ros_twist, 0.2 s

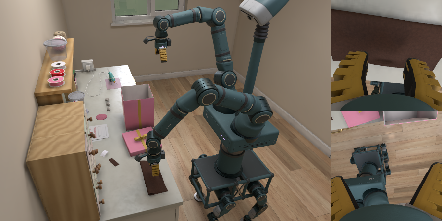R 449 -263 490, 0 0 -100, 0 -100 0, 87. L 599 161 64, -1 0 -100, -3 -100 0, 50. Camera 815 1058 1038, -24 -80 -55, -96 28 2

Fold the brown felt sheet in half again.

right_twist: {linear: {x: 0.000, y: 0.000, z: 0.000}, angular: {x: 0.00, y: 0.00, z: 0.00}}
right_gripper: {position: 0.087}
left_twist: {linear: {x: 0.008, y: 0.000, z: -0.119}, angular: {x: 0.03, y: -0.02, z: 0.09}}
left_gripper: {position: 0.049}
